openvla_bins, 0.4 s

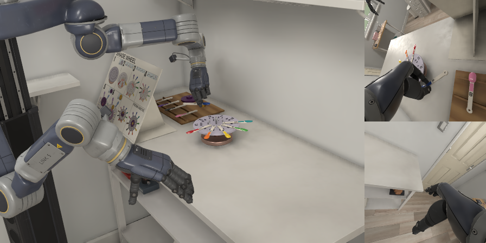R -47 154 862, 15 86 49, 99 -16 -2, 96, tips 15 -12 123, 21 106 124, 4 106 125, -13 107 122, -28 104 102. L 73 -75 1630, 26 82 51, 19 -56 81, 0, tips 15 -35 124, 16 -56 126, 6 -43 67, -10 -40 59, -21 -39 55. Base. Camera 1496, -7 -91 -41

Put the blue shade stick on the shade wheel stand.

128 128 128 128 128 128 255 128 128 128 128 128 128 128 128 128 128 128 128 128 128 128 162 130 103 114 77 107 0 128 128 128 128 128 128 128 128 128 128 128 128 128 128 128 128 128 128
